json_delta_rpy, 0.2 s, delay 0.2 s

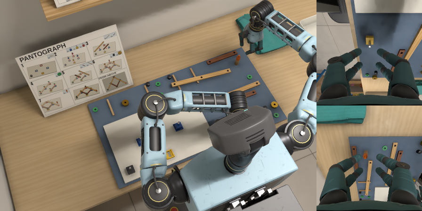R 542 -385 979, 0 1 -100, -100 -1 0, 31, tips 19 -24 131, 19 24 131, -19 23 131, -19 -23 131. L 265 -191 917, 0 -19 -98, 100 -1 0, 33, tips 19 25 131, 19 -25 131, -19 -24 131, -19 24 131. Base. Camera -139 309 2242, 41 -16 -90, -39 -92 -1

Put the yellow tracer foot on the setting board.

{"right": {"position": {"x": 0.0, "y": 0.4, "z": 0.1}}, "left": {"position": {"x": 0.6, "y": 0.1, "z": 0.3}, "rotation": {"roll": -0.4, "pitch": 0.1, "yaw": 0.0}, "grip": 0.29}}
